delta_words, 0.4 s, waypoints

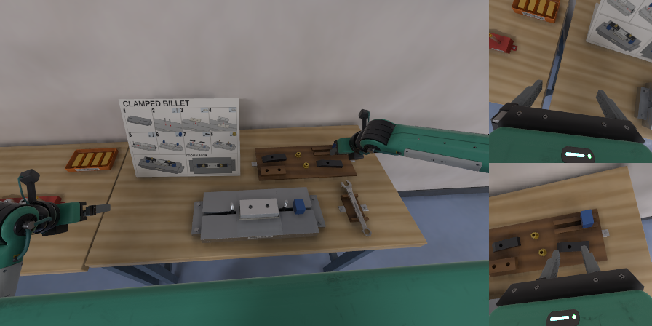R 355 576 502, -3 87 49, 100 0 6, 44. L -453 540 251, -7 86 51, 99 0 13, 110. Base. Head -4 52. Camera 1543, 0 79 61, 100 0 0

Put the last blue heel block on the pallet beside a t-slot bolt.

R right 52 down 38 away 71 tipaway 3 L right 0 tipaway 0 B500500500 E501500
